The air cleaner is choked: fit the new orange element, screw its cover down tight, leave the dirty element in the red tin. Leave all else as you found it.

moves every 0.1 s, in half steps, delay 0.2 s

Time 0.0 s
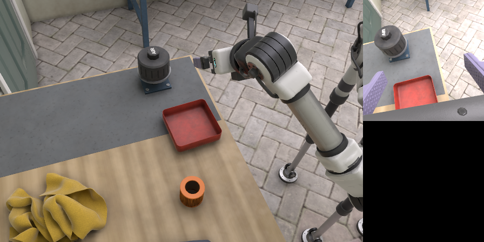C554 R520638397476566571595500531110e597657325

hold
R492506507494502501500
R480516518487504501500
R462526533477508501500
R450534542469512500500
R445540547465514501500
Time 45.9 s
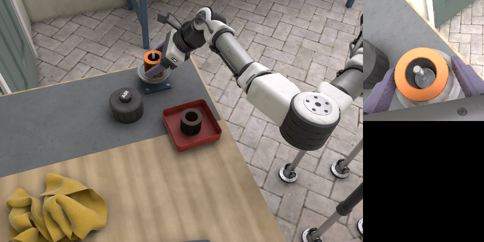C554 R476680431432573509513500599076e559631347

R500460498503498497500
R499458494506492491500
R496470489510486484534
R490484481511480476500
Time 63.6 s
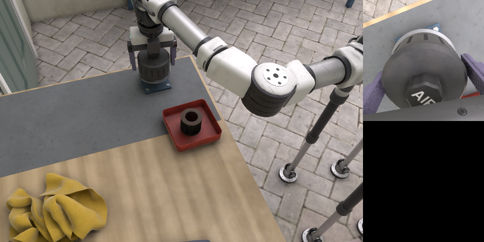C554 R478679430500600500595500532103e543633368

R500500500500382500500
R500500500500384500500
R500500500500384500500
R500500500500384498500e500496502
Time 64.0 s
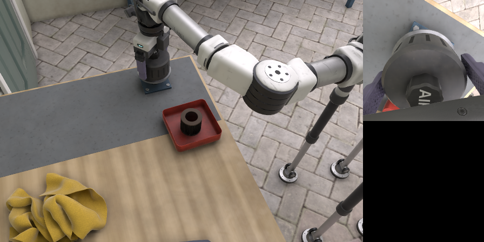C554 R478679430500600500540500592103e543630368

R500500500500384498500
R500500500500384500500
R500500500498384500500
R500500500500384500500
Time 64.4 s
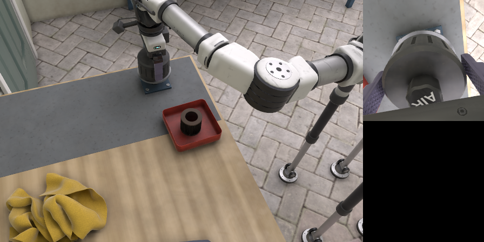C554 R478679430500600500449500586103e544628368

R500500502500382500500
R500500500500390500500e502494498
R500500500500430500500
hold
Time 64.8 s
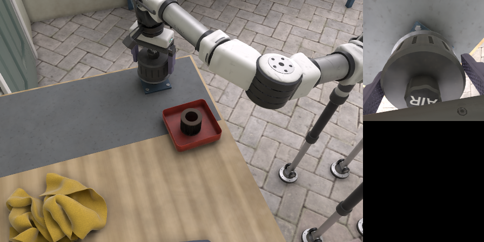C554 R478679430500600500405500530103e544626368

R500500500500496500500
R500500500500500500460
R500500500500500500460
R500500500500500500460
hold
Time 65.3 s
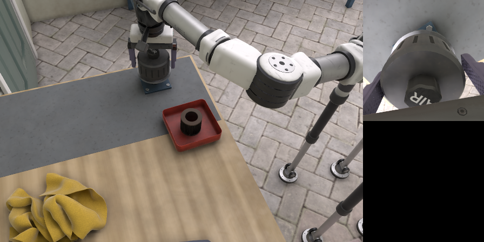C554 R478679430500600500400500499103e544626368

hold
R498500500500500500460
R498500500500500500490
R498500500500500500490
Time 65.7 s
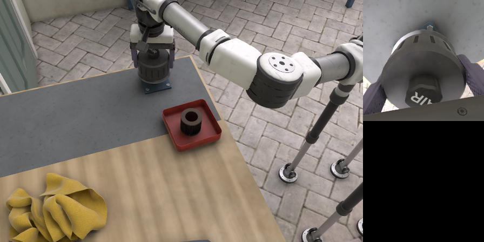C554 R479679430500600500400500499091e544626368

R498500500500500500490
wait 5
R498500500500546500500
R498500500500594500500
R498500500500616500500
R498500500500618500500
R498500500500618500500
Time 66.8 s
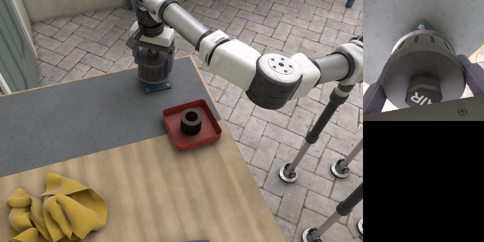C554 R479679430500600500408500540091e544627368

R498500500500618500500
R498500500500618500500
R498500500502618500500
R498500500502618500500
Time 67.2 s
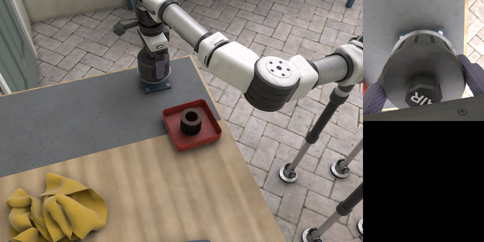C554 R478679431500600500468500595091e544629368

R498500498502618500500
R498500498502618500500
R498500498502618500500
R498500498502618500500
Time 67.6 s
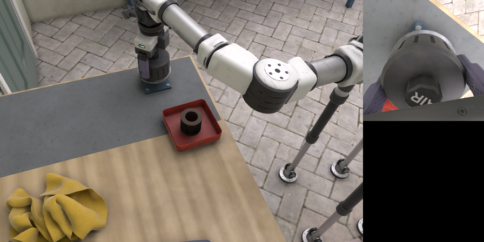C554 R478679431500600499549501587091e543630368

R498500498502618500500e498518498
R498500498502616500500
R498500498502616500500
R498500498502618500500
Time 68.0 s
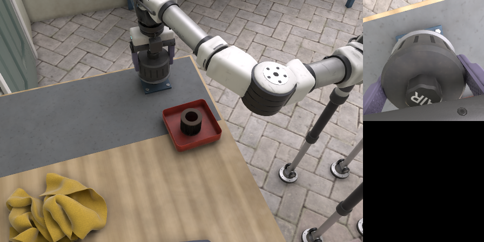C554 R479679431500600499598500521091e543632368

R498500498502618500500
R498500498502618500500
R497500497502618500500
R497500497502618500500
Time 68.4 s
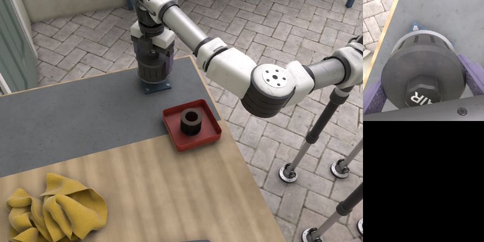C554 R479680431500600499582500442091e543634368

R497500497500618500500
R497500497500618500500
R497500497500610500512
R497500497500570500500
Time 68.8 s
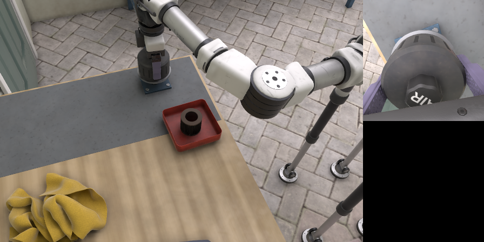C554 R479680431500600500511500401091e543634368

R497500497500528500500
hold
hold
hold
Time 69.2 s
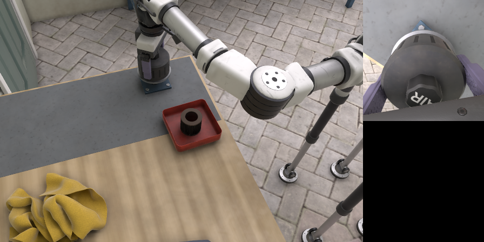C554 R479680431500600500470500405094e543635368

R502498500500492500500
R500500500500454500500
R500500500500412498500e497504503
R500500500500388498500
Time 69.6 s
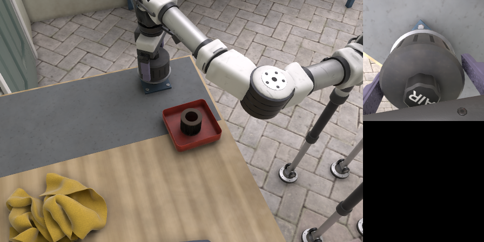C554 R478679430500600500475500403103e543635368

R500500500500384500500
R500500500500384500500
R500500500500384500500
R500500500500382500500
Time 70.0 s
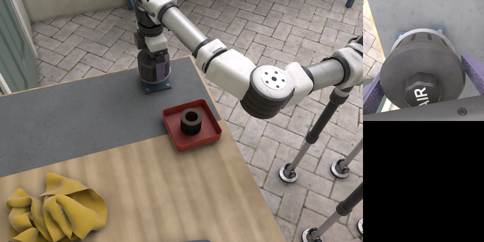C554 R478679430500600500550500414103e543635368

R500500500500382500500
R500500500500384500500
R500500500500384500500e500500500
R500500500500384500500
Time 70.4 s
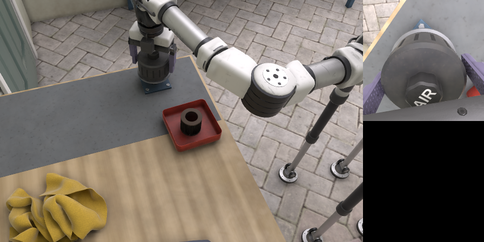C554 R478680430500600500600500490103e543633368

R500500500500384500500
R500500500500384500500
R502500500500384500500
R502500500500384500500
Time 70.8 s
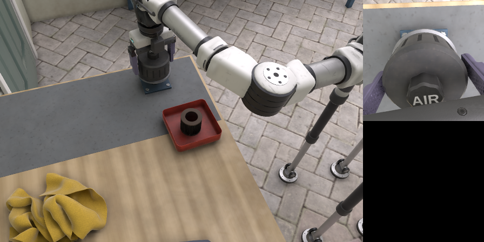C554 R478679430500600500581500559103e543632368

R500500502500384500500
R498500502500382500500
R500500500500382500500e500498500
R500500500500384500500
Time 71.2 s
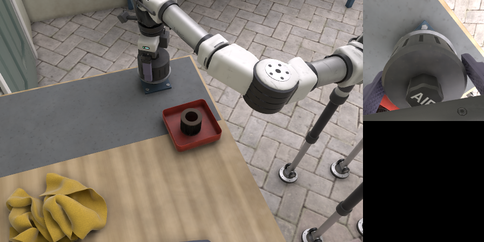C554 R478680430500600500510500599103e543630368

R500500500500384500500
R500500500500384500500
R502500500500384500500
R500500500500384500500
